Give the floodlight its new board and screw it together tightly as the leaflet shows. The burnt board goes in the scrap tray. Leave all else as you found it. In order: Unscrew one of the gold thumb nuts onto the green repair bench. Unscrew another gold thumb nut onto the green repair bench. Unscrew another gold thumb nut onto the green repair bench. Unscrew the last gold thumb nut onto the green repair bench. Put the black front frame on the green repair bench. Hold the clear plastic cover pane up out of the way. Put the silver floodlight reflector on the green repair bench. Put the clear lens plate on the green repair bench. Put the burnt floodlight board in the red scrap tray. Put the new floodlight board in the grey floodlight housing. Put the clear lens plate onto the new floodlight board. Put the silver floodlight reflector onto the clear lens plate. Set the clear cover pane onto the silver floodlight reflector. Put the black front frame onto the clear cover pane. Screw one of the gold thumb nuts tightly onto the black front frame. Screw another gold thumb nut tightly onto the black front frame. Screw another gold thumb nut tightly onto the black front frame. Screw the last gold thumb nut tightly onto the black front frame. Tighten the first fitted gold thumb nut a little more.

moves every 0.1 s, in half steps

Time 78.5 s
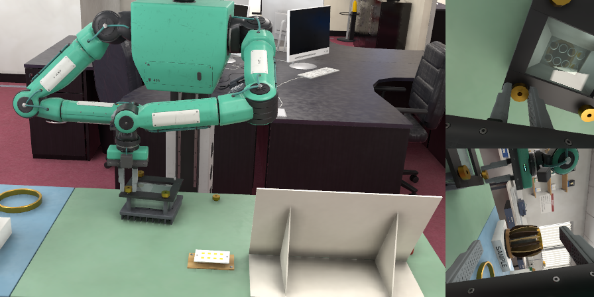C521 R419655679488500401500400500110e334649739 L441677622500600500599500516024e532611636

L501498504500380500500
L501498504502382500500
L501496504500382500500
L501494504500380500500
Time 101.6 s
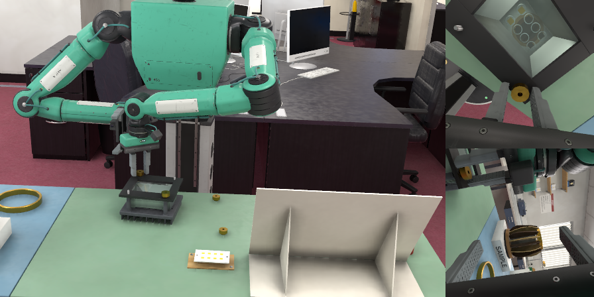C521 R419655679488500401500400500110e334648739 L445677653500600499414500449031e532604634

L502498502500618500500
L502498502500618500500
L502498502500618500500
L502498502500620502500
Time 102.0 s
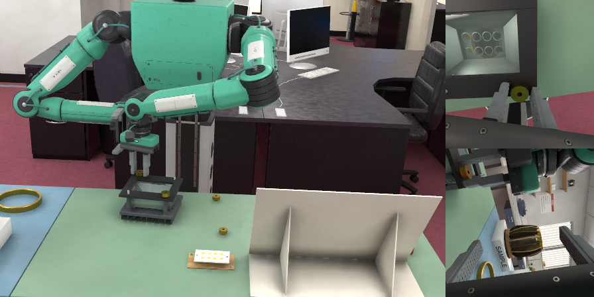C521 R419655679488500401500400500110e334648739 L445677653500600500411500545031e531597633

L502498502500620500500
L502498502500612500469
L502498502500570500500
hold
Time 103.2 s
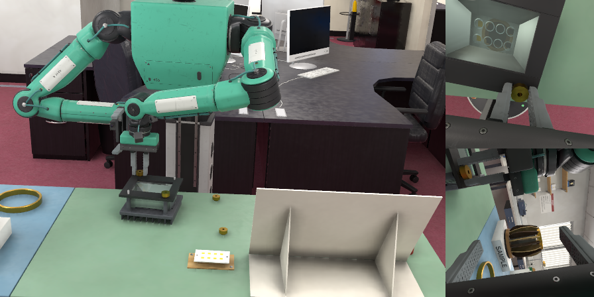C521 R419655679488500401500400500110e334648739 L445677653500600499400500496023e531600633

L502498502500382500500
L502498502502382500500
L502496502502380500500
L502496502500380500500
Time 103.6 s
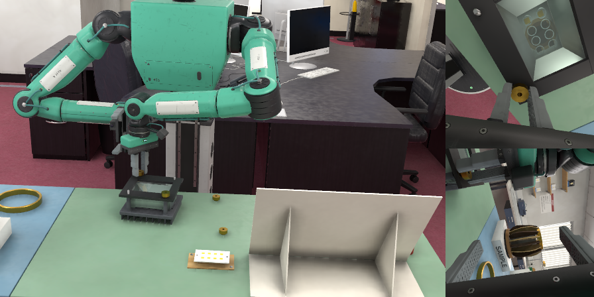C521 R419655679488500401500400500110e334648739 L445677653500600499440500420023e533607635

L502496502500378500500
L502496502502380500500
L503496504502380500500
L503496504500380500500
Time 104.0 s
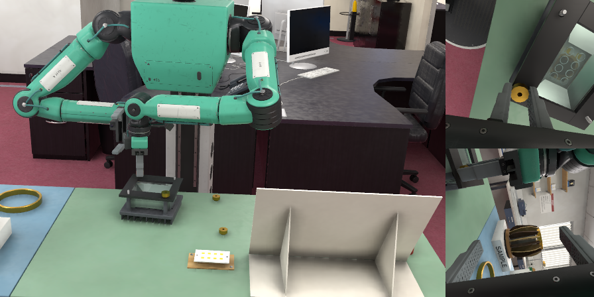C521 R419655679488500401500400500110e334648739 L445677653500600500526499403023e535615637

L503496504502382500500
L501496504502382500500
L501496504502380500500
L501496504502380500500
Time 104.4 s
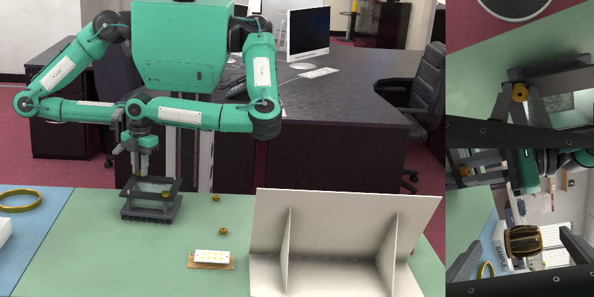C521 R419655679488500401500400500110e334648739 L445677653500600500586500450023e536623641

L501496504502380500500
L501496504502380500500e499538520
L501496504502380500500
L501496504502388500500
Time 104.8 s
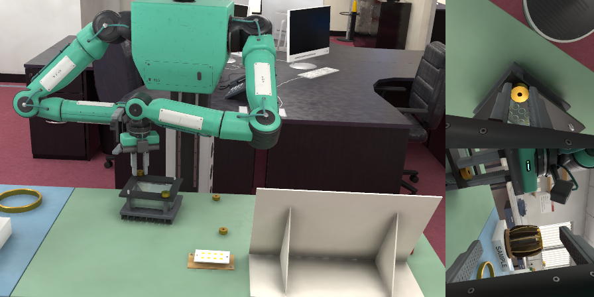C521 R419655679488500401500400500110e334648739 L445677653500600500589500546023e536632646

L501496504502430500500
hold
hold
hold
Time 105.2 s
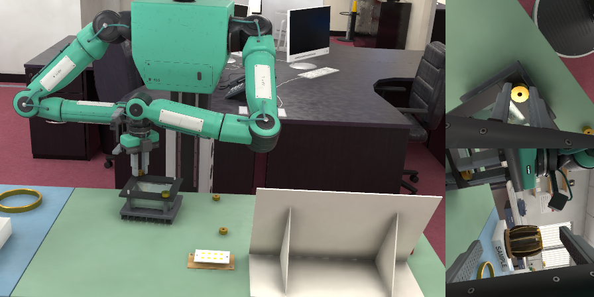C521 R419655679488500401500400500110e334648739 L445677653500600500577500563023e536636648

L501496504500550500510
L501496504500600500508
L500496502500618500500
L502498502500620500500
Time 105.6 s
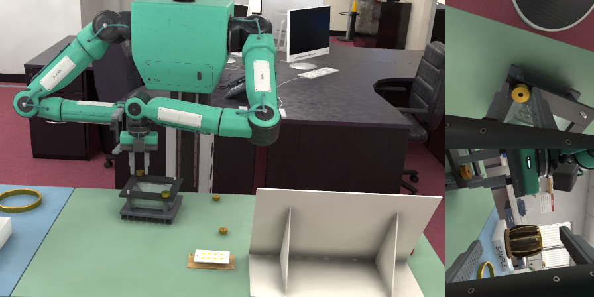C521 R419655679488500401500400500110e334648739 L445677653501600500600499499031e535629644

L504500501500620502500
L504500501500620502500
L504498501500620500500
L502498502500620500500
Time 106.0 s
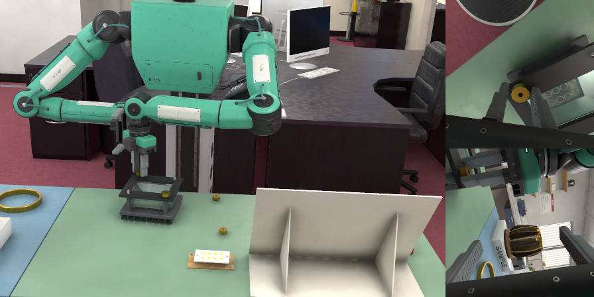C521 R419655679488500401500400500110e334648739 L445677653501600500561499421031e535620639

L502498500500620500500
L502498500500620502500
L502498502500620502500
L502498502500618500500
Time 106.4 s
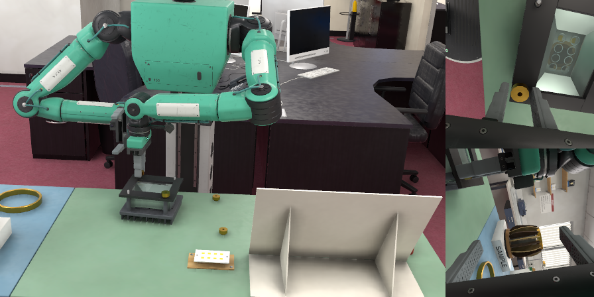C521 R419655679488500401500400500110e334648739 L445677653501600500476500403031e534611636

L502498502500620500500
L502498502500620502500
L502498502500620502500
L504498501500618500500
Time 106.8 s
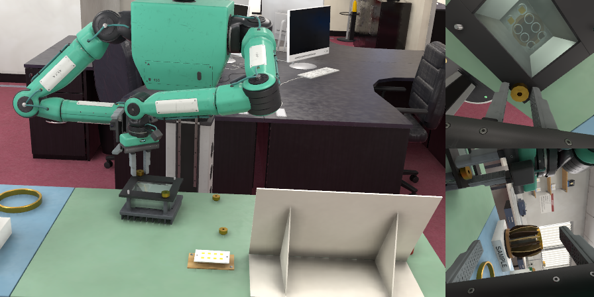C521 R419655679488500401500400500110e334648739 L445677653500600500415500448031e532604634

L502498502500620500500
L502498502500620500500
L502498502500620500500
L502498502500620502500
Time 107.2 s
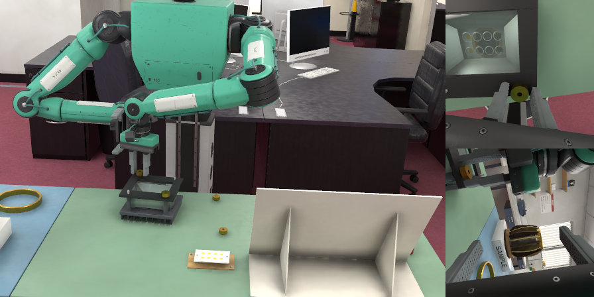C521 R419655679488500401500400500110e334648739 L445677653500600500411500545031e531597633

L502498502500620502500
L502498502500610500469
L502498502500570500500
L502498502500526500500
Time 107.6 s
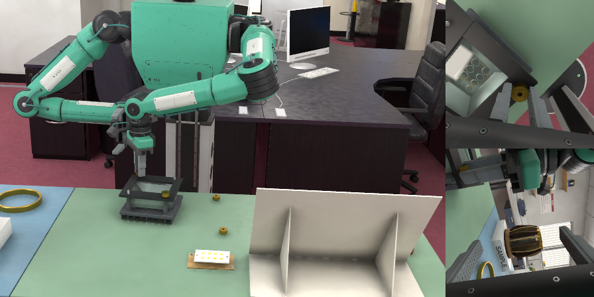C521 R419655679488500401500400500110e334648739 L445677653500600500456500590024e529593632

hold
L502498502500492500500
L502498502500450500500
L502498502500404500500
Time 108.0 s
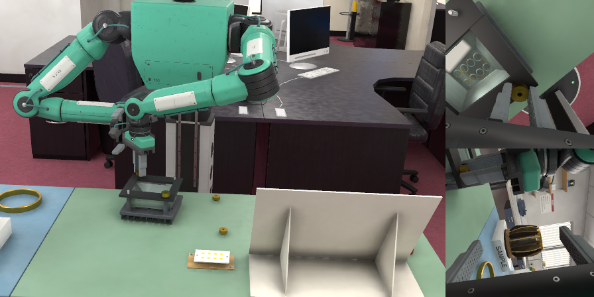C521 R419655679488500401500400500110e334648739 L445677653500600500435500576024e529594632

L502498502500384500500
L502498502500382500500
L502498502500382500500
L502498502500380500500
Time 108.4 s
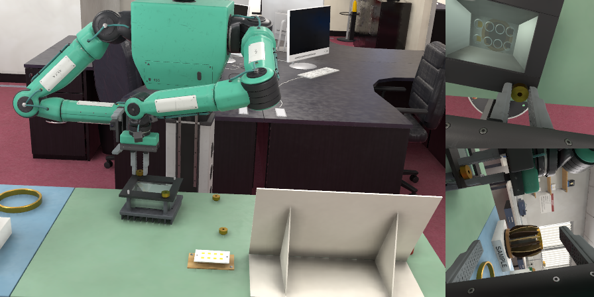C521 R419655679488500401500400500110e334648739 L445677653500600500400500509024e531599633

L502498502500380500500
L502498502500380500500
L502498502500380500500
L502498502502382500500
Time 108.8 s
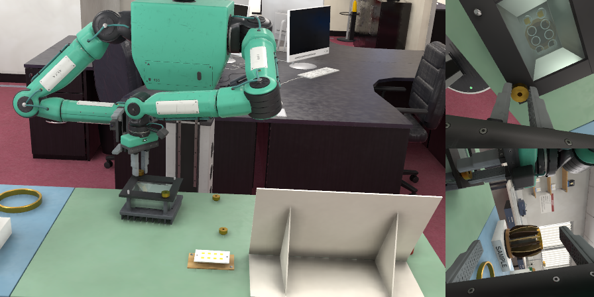C521 R419655679488500401500400500110e334648739 L445677653500600499439499420024e533606635

L502498502502380500500
L502498502500378500500e503530510
L502498502500380500500
L501498504502380500500
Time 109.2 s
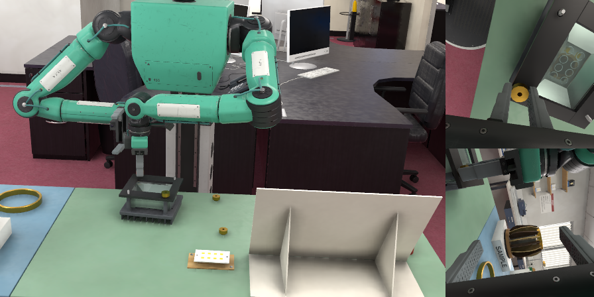C521 R419655679488500401500400500110e334648739 L445677653500600500514499401023e535613637

L501496504502380500500
L501496504502380500500
L501496504502382500500
L501496504502380500500
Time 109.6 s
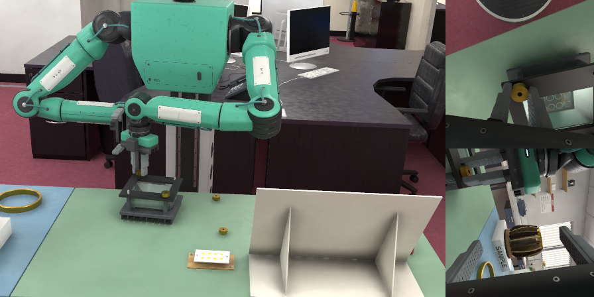C521 R419655679488500401500400500110e334648739 L445677653501600500586499449023e535622640

L501496504502380500500
L501496504500380500500
L501496504500382500500
L501496504502382500500
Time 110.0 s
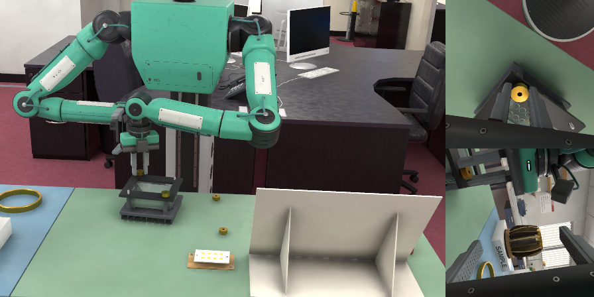C521 R419655679488500401500400500110e334648739 L445677653500600500589500545023e536632645

L498492502502380500500
L498490502502390500500
L501488504500430500500
hold
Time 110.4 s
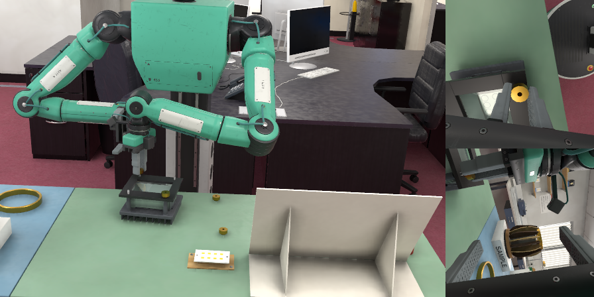C521 R419655679488500401500400500110e334648739 L445676653500600500544500590023e535640651

L500498502500496500500
hold
L502496502500506502500
L506478503500534502500
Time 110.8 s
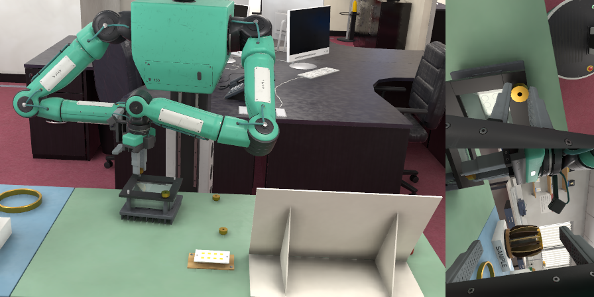C521 R419655679488500401500400500110e334648739 L445675653500600501548500588023e534640651

L514460502500562500500
L540454499498574500500e538426454
L568464497500576500500e571420458
L592482496500576500500e592442482
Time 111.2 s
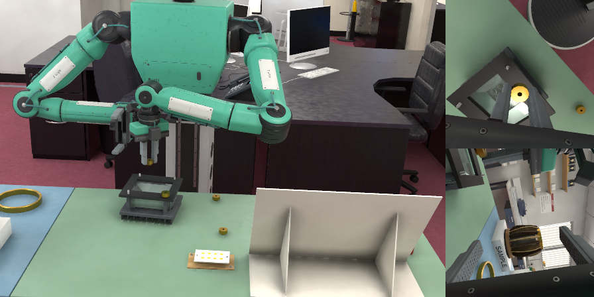C521 R419655679488500401500400500110e334649739 L455667652500600500587500550023e543627643

L603502498500578500500e603462500
L605514498500576500500
L602518496500576500500
L598522497500576500500
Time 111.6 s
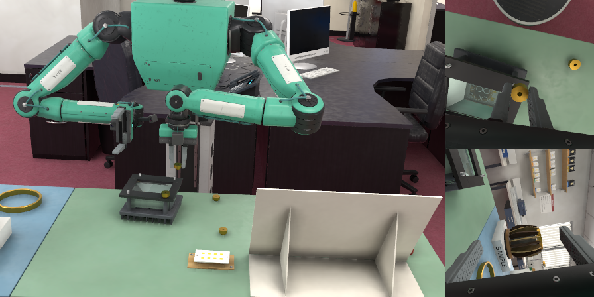C521 R420655679488500401500400500110e334649739 L477670652500600500600500495023e565620646

L598528497500578500500
L594540497500578500500e593486544
L588548496500576500500
L587552498500578500500
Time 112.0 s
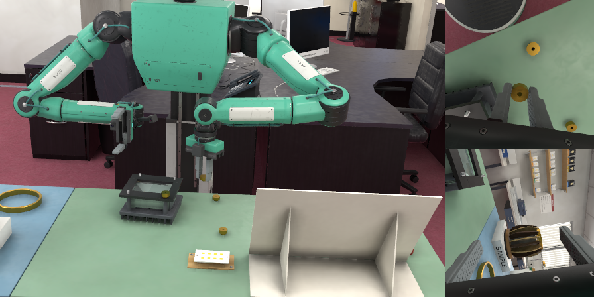C521 R420655679488500401500400500110e334649739 L497679651501600500580500441023e586616655

L586554496500578500500
L587554498498576500500
L585552499498576500500
L572552498500578500500
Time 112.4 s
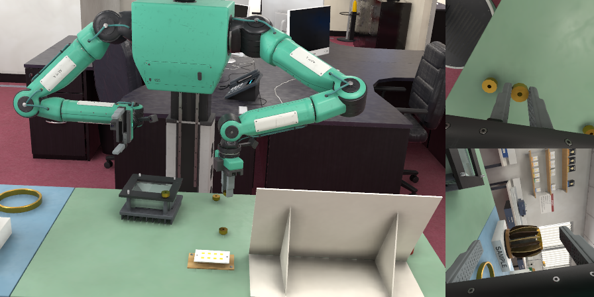C521 R420655679488500401500400500110e334649739 L515691651501600500535500406023e600611665

L558550498500578500500e530482524
L534540499500578500500e513486508
L512526500500572500500e501492496
L502512500500544500500e495496493
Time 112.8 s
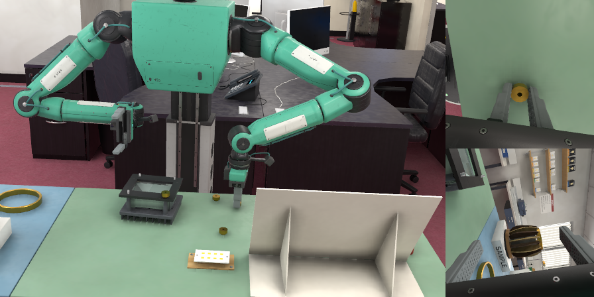C521 R420655679488500401500400500110e334648739 L521699651501600500482500402023e604608668

L500504502500516500500
hold
hold
L500504502500500500513
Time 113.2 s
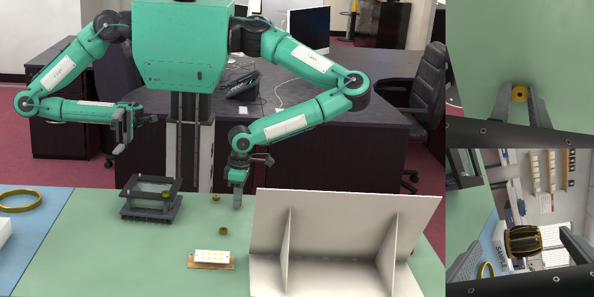C521 R420655679488500401500400500110e334648739 L521699651501600500479500402023e604608668

hold
hold
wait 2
L498498502
hold
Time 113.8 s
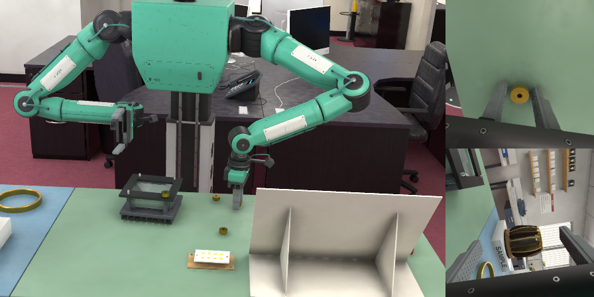C521 R420655679488500401500400500110e334648739 L522699651501600500479500402036e604608668

hold
hold
L494476499500538500500
L483454492500578500500
L456446476500594502500
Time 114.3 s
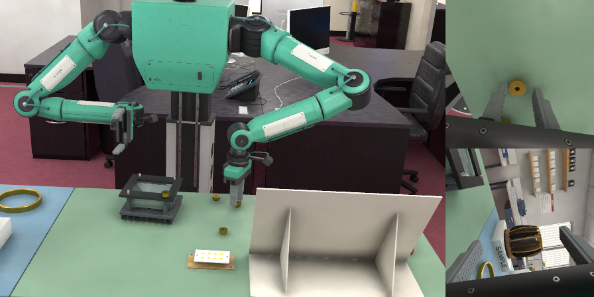C521 R420655679488500401500400500110e334648739 L520696650501600500460500408036e603605666

L432450463500596500500e445470437
L417452455500596500500e428470427
L413452451500594500500e422466430
L413450451500596500500
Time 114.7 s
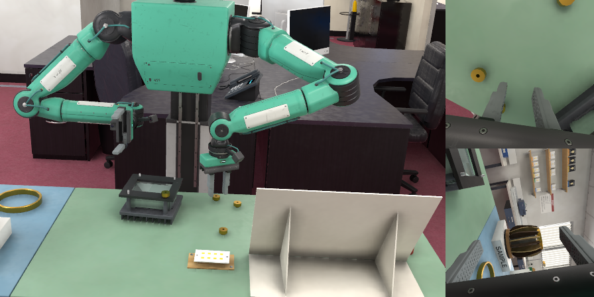C521 R420655679488500401500400500110e334649739 L503684640500600500406500465036e589598651

L415452453500596500500
L415454453500596500500
L413456453500594502500
L410466449500594502500
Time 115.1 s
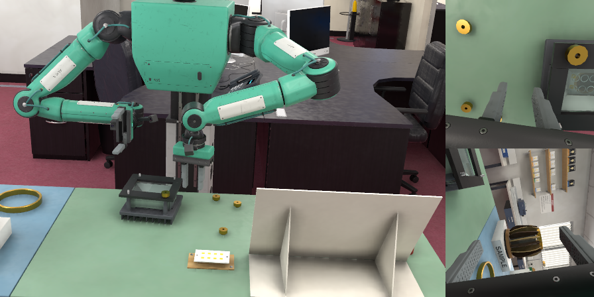C521 R420655679488500401500400500110e334649739 L485675629500600501407500536036e571592640

L413480451498594500500
L426488460498596500500
L448492473500588500500
L474494487500556502500
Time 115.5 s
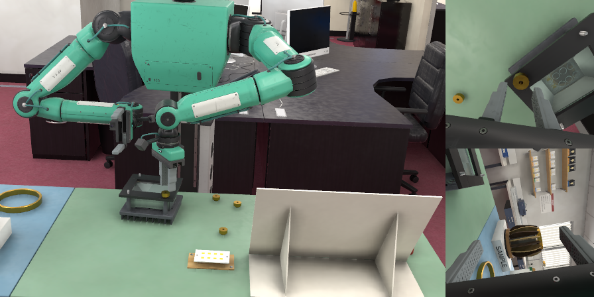C521 R419655679488500401500400500110e334649739 L469672619501600501451500587036e555590634

L496496499498520502500
L504498501
hold
L502502502
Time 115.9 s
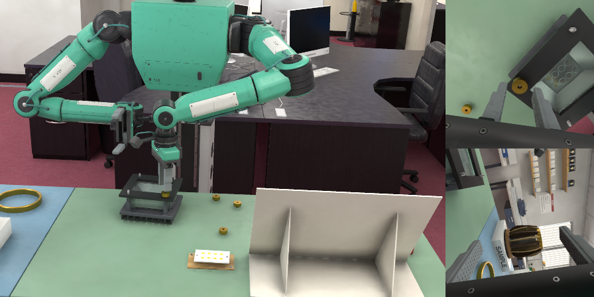C521 R420655679488500401500400500110e334648739 L468671619500600500459500591036e554589634

L502514502
L504526503
L504528503
L503522504500500500464
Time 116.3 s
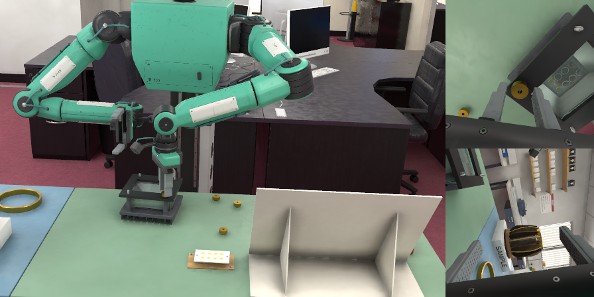C521 R419655679488500401500400500110e334648739 L468676619500600500459500591036e554592634

L503512504
hold
hold
L502500502500492500500
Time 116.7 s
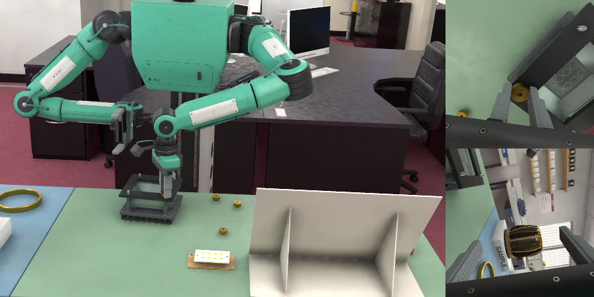C521 R419655679488500401500400500110e334648739 L468677619500600500459500591024e554593634

L502500502500450500500e500502500
L502500502500406500500
L502500502500384500500
L502500502500378500500
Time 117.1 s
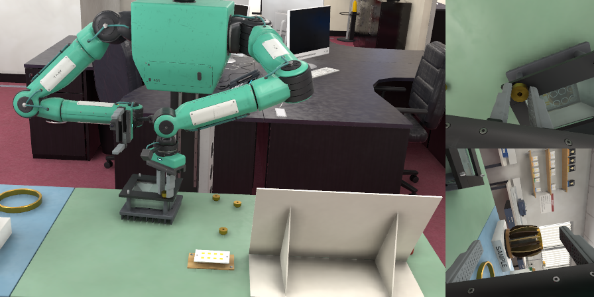C521 R419655679488500401500400500110e334649739 L468677619500600500416500554024e554594635

L502500502500378500500
L502500502500380500500
L502500502500380500500
L502500502502380500500e500510502
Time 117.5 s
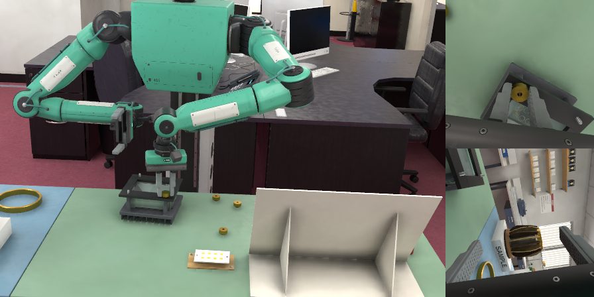C521 R419655679488500401500400500110e334649739 L468677619500600500405500467024e555598636

L502500502502380500500
L502500502500380500500
L502500502500380498500
L502500502502382498500
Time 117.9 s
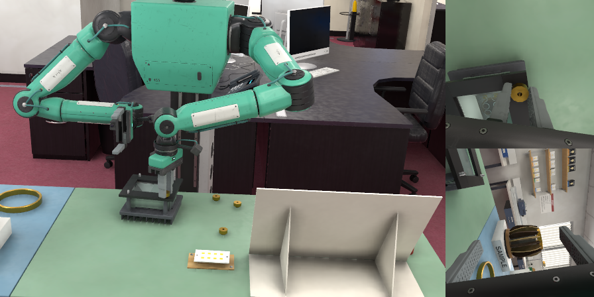C521 R419655679488500401500400500110e334649739 L468677619500600500466500406024e556601636

L500500502502380500500
L500500502500380500500
L500500502502380500500
L500500502502378500500
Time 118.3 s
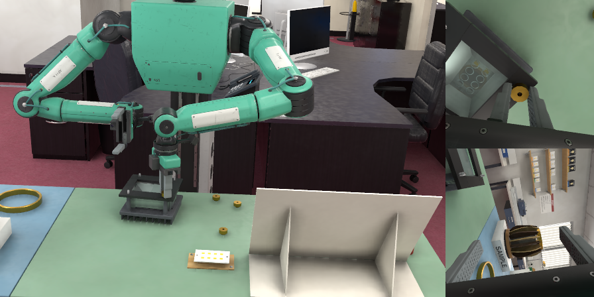C521 R420655679488500401500400500110e334649739 L468677619500600500553500415024e557606638

L500500502500380500500
L500500502500380500500
L500500502500380500500e501520506
L500500502500380500500
